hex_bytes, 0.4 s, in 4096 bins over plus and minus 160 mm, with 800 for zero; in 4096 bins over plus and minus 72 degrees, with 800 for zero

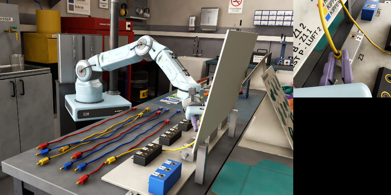R 184 305 832, 5 47 -88, -100 0 -6, 13. Camera 393, 1 24 97, 100 -4 0

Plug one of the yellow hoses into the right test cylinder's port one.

7887FE83C800800800FF3
